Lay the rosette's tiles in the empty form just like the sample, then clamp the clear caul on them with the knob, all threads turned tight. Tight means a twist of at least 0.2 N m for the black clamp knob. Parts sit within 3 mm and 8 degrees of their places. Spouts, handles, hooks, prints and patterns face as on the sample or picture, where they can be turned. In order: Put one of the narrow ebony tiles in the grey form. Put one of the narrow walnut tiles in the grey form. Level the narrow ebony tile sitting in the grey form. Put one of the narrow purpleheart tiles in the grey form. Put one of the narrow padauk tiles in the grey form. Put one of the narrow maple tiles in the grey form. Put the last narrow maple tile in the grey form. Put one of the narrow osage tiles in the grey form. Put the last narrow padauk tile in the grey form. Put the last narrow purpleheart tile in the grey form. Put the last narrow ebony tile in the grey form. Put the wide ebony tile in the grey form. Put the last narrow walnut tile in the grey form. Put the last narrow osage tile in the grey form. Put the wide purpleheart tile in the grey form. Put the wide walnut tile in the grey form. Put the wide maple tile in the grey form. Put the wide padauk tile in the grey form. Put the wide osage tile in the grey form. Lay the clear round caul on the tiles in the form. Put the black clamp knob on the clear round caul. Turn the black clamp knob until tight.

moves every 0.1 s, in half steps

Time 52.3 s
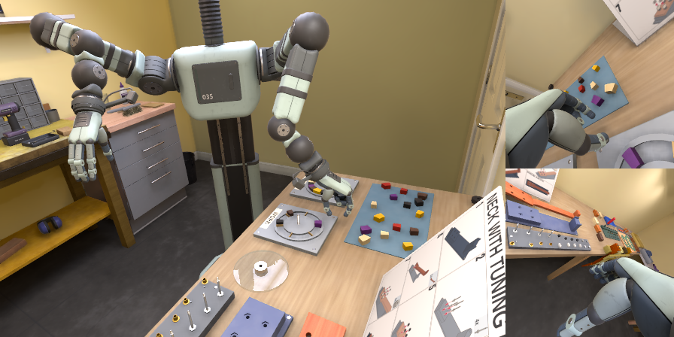C526 R412564402500600499500499400081t513490603i518589604m503590605r489590602e368494475 L550619421500600500403500523017t513481604i513440605m505463562r492466555e536510447

L610498485497516501500
L607502486498516499500
L605508487500516500500
L598510487500514500500
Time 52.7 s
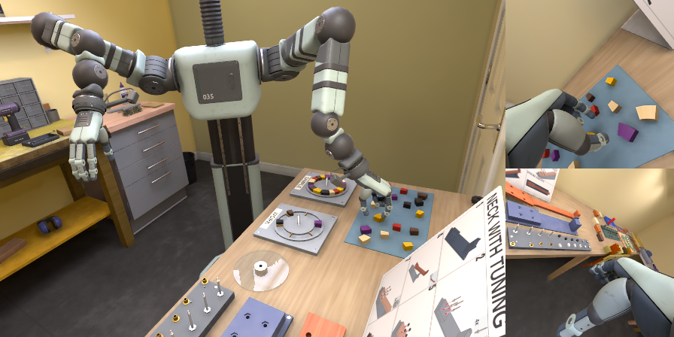C526 R412564402500600499500499400081t513490603i518589604m503590605r489590602e368494475 L573620418500600500406500535017t513481604i513440605m505463562r492466555e551509452

L574512491498510499500
L546512496498506499500
L522508499
hold
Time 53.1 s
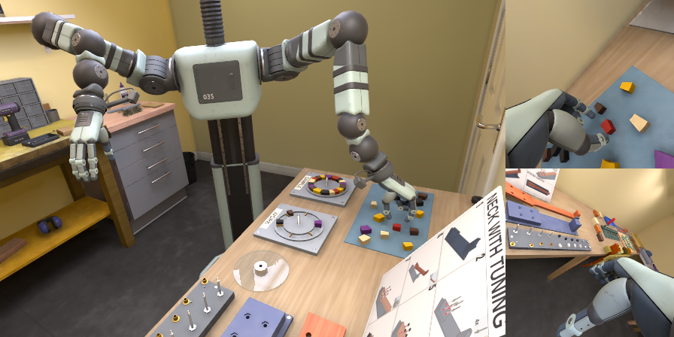C526 R412564402500600500500500400081t513490603i518589604m503590605r489590602e368494475 L585622416500600500408500540017t513481604i513440605m505463562r492466555e557511454

L499498502
hold
hold
hold
L497498501
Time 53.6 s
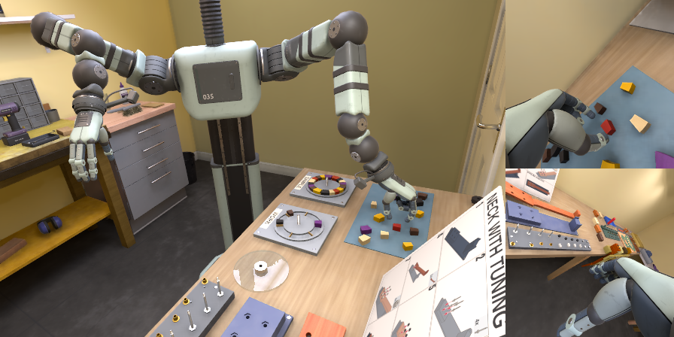C526 R412564402500600500500500400081t513490603i518589604m503590605r489590602e368494475 L585622416500600499408500539017t513481604i513440605m505463562r492466555e558511454

hold
hold
hold
L499506502
L499514502500502500500
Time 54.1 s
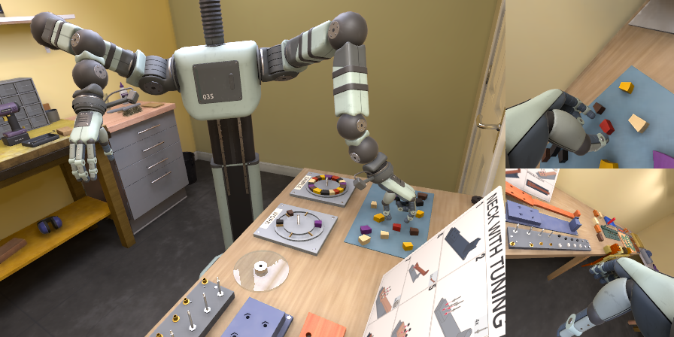C526 R412564402500600499500499400081t513490603i518589604m503590605r489590602e368494475 L585623416500600500408500540017t513481604i513440605m505463562r492466555e557512454

L499520502
L499522502
L499516502
L499508502
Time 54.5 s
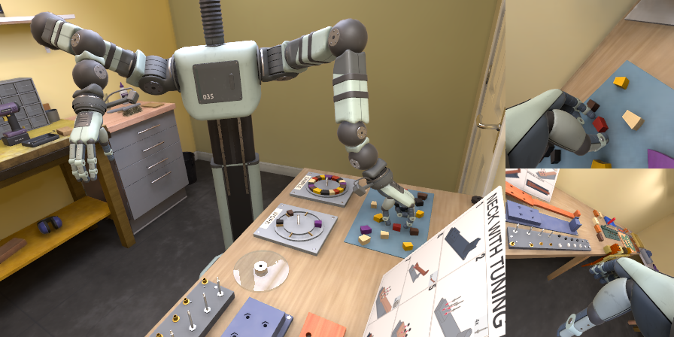C526 R412564402500600500500500400081t513490603i518589604m503590605r489590602e368494475 L585627416500600500408500540017t513481604i513440605m505463562r492466555e557515453

L499502502
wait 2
Lt500497500i500503500
Lt500496500i500504500
Lt500496500i500504500
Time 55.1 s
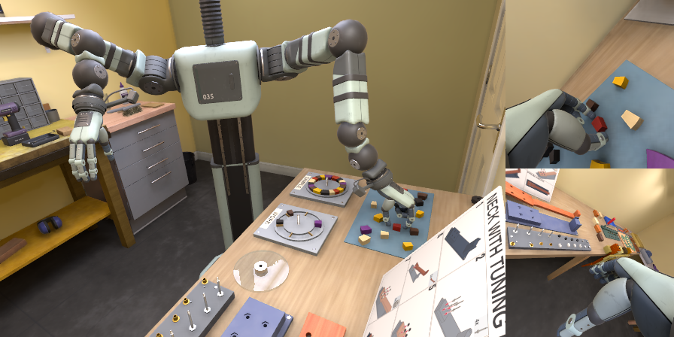C526 R412564402500600500500500400081t513490603i518589604m503590605r489590602e368494475 L585628416500600500408500540014t513479604i513442605m505463562r492466555e557516453

Lt500496500i500505500
Lt500497500i500505500
Lt500497500i500505500
Lt500497500i500505500
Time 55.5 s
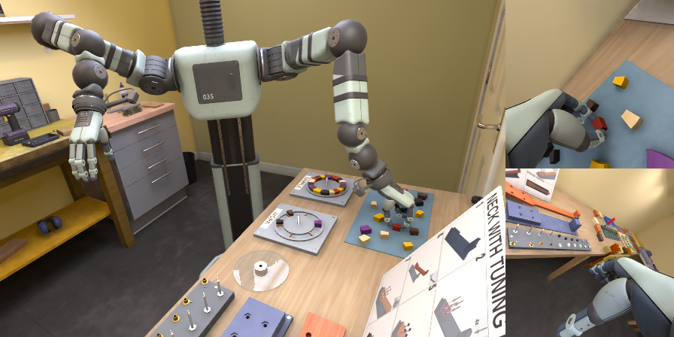C526 R412564402500600500500500400081t513490603i518589604m503590605r489590602e368494475 L585628416500600500408500540009t513476604i513446606m505463562r492466555e557516453

Lt500498499i500503499
Lt500493498i501508497m500500499r500500499
Lt501487496i502512495m500500497r500500497
L499490502t501486496i502513496
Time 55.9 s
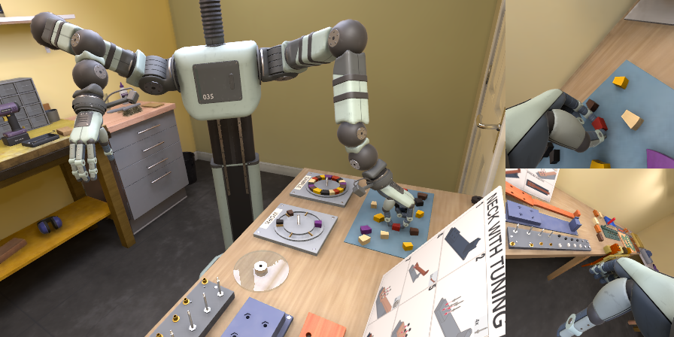C526 R412564402500600500500500400081t513490603i518589604m503590605r489590602e368494475 L585628416500600500408500540007t513475604i513449605m505463561r492466554e557516453

L499474502
L478464501500510500500m500500497r500500498
L441464498500528500500r500500498
L410472497500540500500r500500498
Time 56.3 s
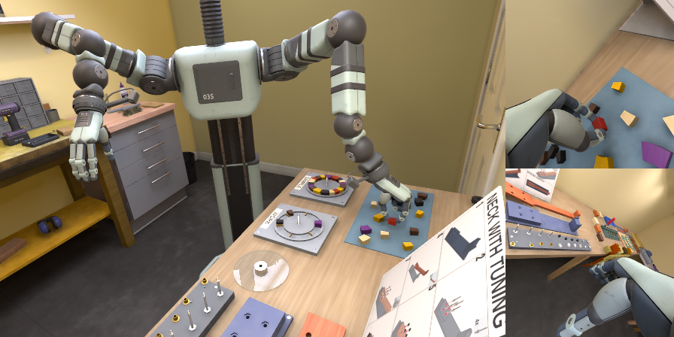C526 R412564402500600500500500400081t513490603i518589604m503590605r489590602e368494475 L579622416500600500413500548006t513475604i513449605m505463558r492466551e555510454

L397478496500544500500m500500498r500500498
L395484495500544500500
L395490495500542500500m500500498r500499498
L395494495499542502500
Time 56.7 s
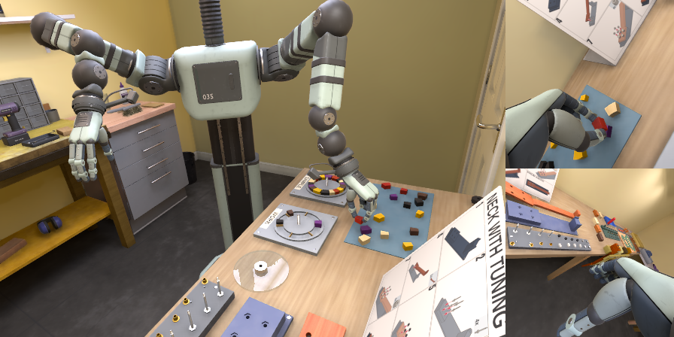C526 R412564402500600500500500400081t513490603i518589604m503590605r489590602e368494475 L557618414500600500432500573007t513475604i513449605m505463556r492466549e547504452

L395496495499542502500m500500498r500499498
L400500495499540502500
L400506495499540502500m500500498r500499499
L416510497500532500500
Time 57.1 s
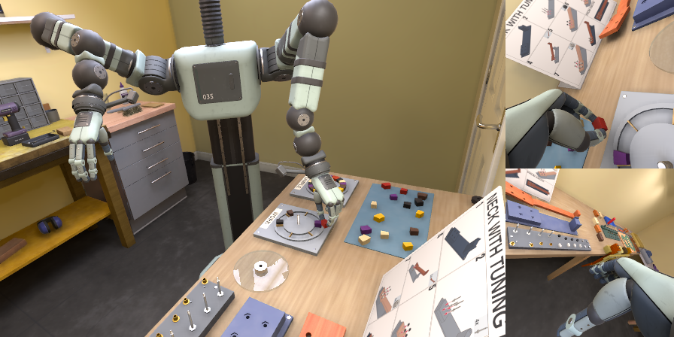C526 R412564402500600500500500400081t513490603i518589604m503590605r489590602e368494475 L535619412499600500457500590007t513475604i513449605m505463554r492465548e538504450

L441510499500518500500
L466508500499508502500
hold
L499500502
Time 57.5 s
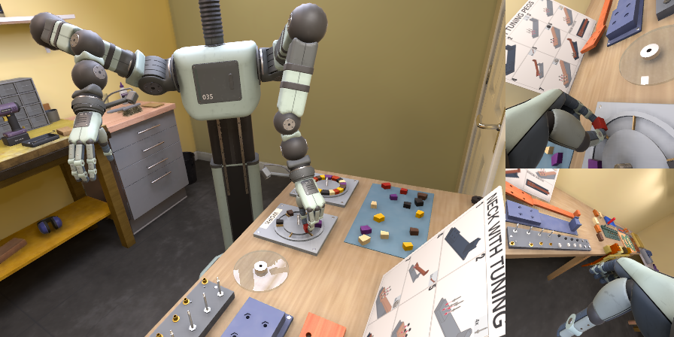C526 R412564402500600500500500400081t513490603i518589604m503590605r489590602e368494475 L526620412499600500466500594007t513475604i513449605m505463553r492464547e533505448

L503500503500500500500
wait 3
L502498501
hold
hold
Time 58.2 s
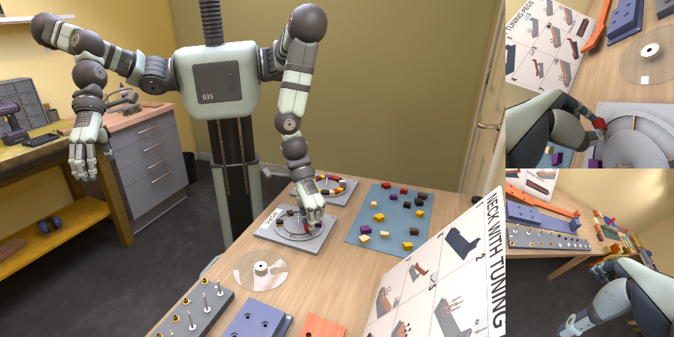C526 R412564402500600500500500400081t513490603i518589604m503590605r489590602e368494475 L526620412499600500466499594006t513475604i513449605m505463553r492464547e533505448

hold
L504510501491496497500
L503518503482492496500
L500520506481494495500
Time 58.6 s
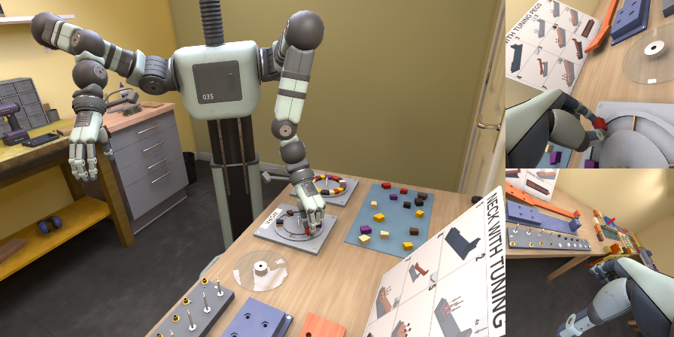C526 R412564402500600500500500400081t513490603i518589604m503590605r489590602e368494475 L527623412501600492463508592006t513475604i513449605m505463553r492464547e530509447

L499516508484498496500
L498510510491500497500
L500504511498500499500
L502502505509498503500
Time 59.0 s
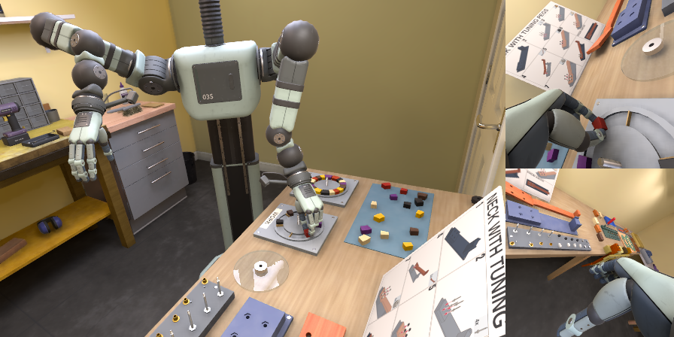C526 R412564402500600500500500400081t513490603i518589604m503590605r489590602e368494475 L527625413502599488463512592006t513475604i513449605m505463553r492464547e527514445

L504504500517498506500
L505504498517500506500
L505502498513502505500
hold
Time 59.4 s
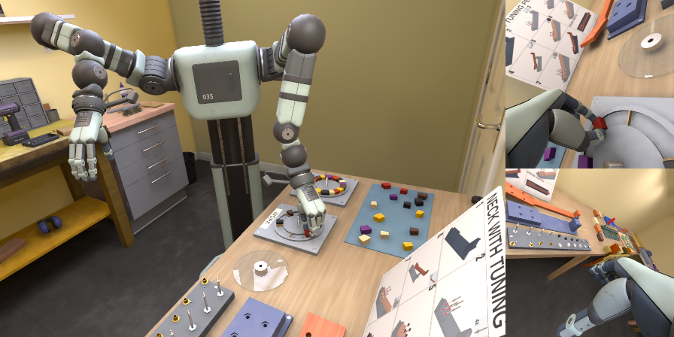C526 R412564402500600499500499400081t513490603i518589604m503590605r489590602e368494475 L527626412499600498462502592006t513475604i513449605m505463553r492464547e531511446

hold
hold
Lt501493498i501506498
Lt501500500i500501500
Lt500501500i500499500
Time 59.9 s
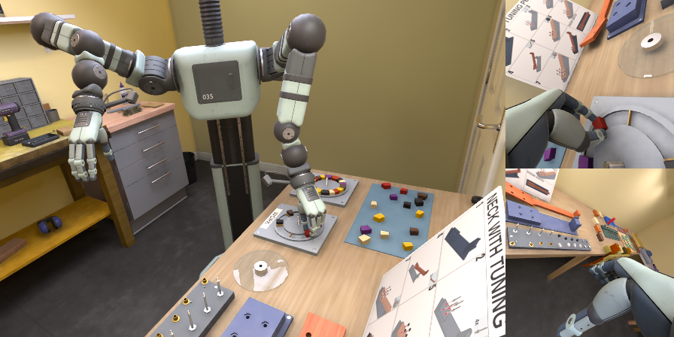C526 R412564402500600500500500400081t513490603i518589604m503590605r489590602e368494475 L527626412499600499462501593008t513476604i513448605m505463553r492464547e532511446

hold
Lt499500500i500499500
Lt500501500i500498500
Lt500505500i500494500
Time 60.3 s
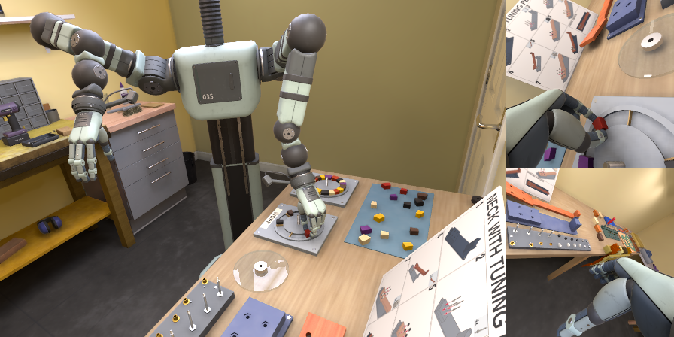C526 R412564402500600500500500400081t513490603i518589604m503590605r489590602e368494475 L527626412499600499462501593010t513477604i513447605m505463553r492464547e532511446

Lt499506500i499491500m500501504r500501504
Lt499507500m500500505
Lt499506500i499497500m500499506r500501505
Lt499505500m500500505r500501505
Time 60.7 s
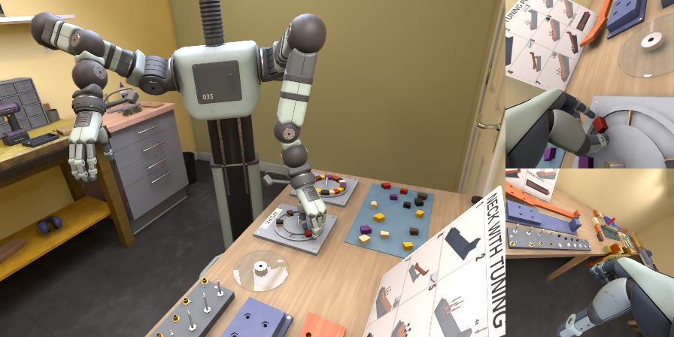C526 R412564402500600500500500400081t513490603i518589604m503590605r489590602e368494475 L527626412499600499462501593019t513483604i512439605m505463558r492466552e532511446

L501496503i500501500m500500504
L503488503500498500500m500501503
L508476501500496500500t500499500i500501500m500500502r500500501
L529470498500484500500t500496500
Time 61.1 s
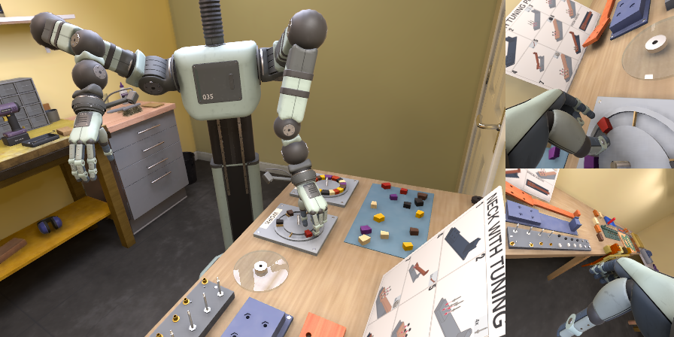C526 R412564402500600500500500400081t513490603i518589604m503590605r489590602e368494475 L528623412499600499460500592021t512485604i513440605m505464562r492466555e532508447

L563472496500462500500
L589478495500448500500
L600486494500442500500
L605494494501442498500
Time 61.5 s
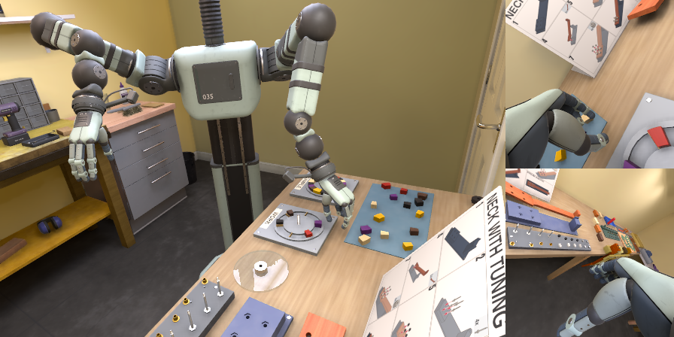C526 R412564402500600499500499400081t513490603i518589604m503590605r489590602e368494475 L547619411499600499429500570017t512481604i513440605m505463562r492466555e538506449

L605500494503444499500
L600504494503446499500
L598510494501448498500
L582512496500460500500
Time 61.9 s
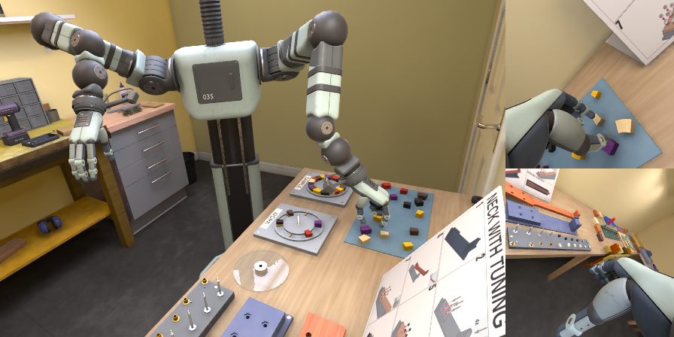C526 R412564402500600500500500400081t513490603i518589604m503590605r489590602e368494475 L568620409500600500407500538017t512481604i513440605m505463562r492466555e544510449

L558514498500476500500
L532510499500488500500
L513504500
hold
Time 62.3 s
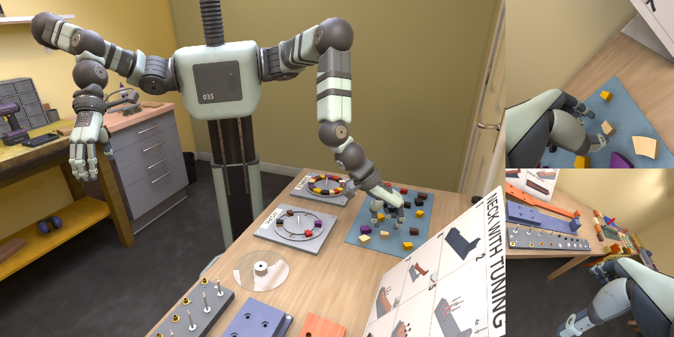C526 R412564402500600500500500400081t513490603i518589604m503590605r489590602e368494475 L574622409500600500405500530017t512481604i513440605m505463562r492466555e548514449

hold
hold
hold
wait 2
L499498504
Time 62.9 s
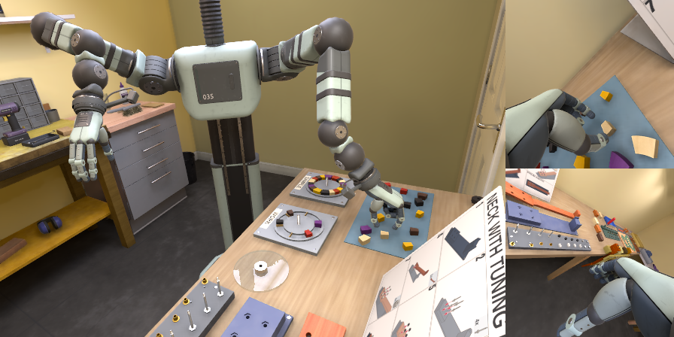C526 R412564402500600500500500400081t513490603i518589604m503590605r489590602e368494475 L574622409500600500405500530017t512481604i513440605m505463562r492466555e548514449

hold
L499498502
hold
L499500502
L499506502
L500514500
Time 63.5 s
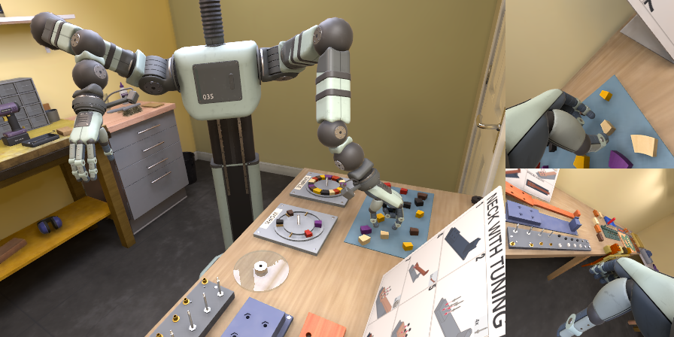C526 R412564402500600500500500400081t513490603i518589604m503590605r489590602e368494475 L574623409500600500405500530017t512481604i513440605m505463562r492466555e547514449

L500520500
L499522502
L499516502
L499510502
